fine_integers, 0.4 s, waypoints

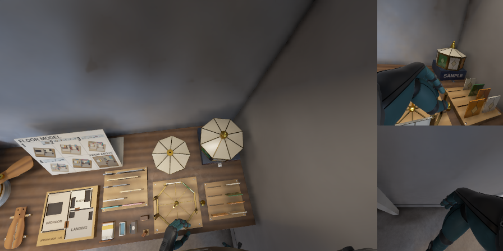R -157 -221 627, 22 31 -93, -50 -78 -38, 96, tips 15 -12 123, 21 106 124, 4 106 125, -13 107 122. L 32 21 925, 11 -73 -68, -98 1 -18, 17, tips 15 -31 125, 21 -62 126, 3 -62 125, -12 -63 121. Base. Head -7 69. Camera 216 -6 1740, 36 -4 -93, -12 -99 0
-15695,-22107,62662,-26585,7786,-1831,9600,1495,-1205,12306,2110,10569,12422,397,10636,12531,-1253,10673,12161,3240,2081,92490,17039,-18665,9272,1656,1543,-3074,12460,2114,-6243,12560,339,-6217,12511,-1233,-6279,12115,0,0,0,-1184,11997

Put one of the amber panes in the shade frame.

-15670,-22197,62682,-26591,7789,-1835,9600,1492,-1200,12307,2112,10562,12425,393,10631,12533,-1256,10666,12164,5142,-10441,93270,17470,-17498,7478,1652,1541,-3086,12459,2120,-6310,12478,335,-6301,12437,-1231,-6286,12113,1,6,1,-1181,11995
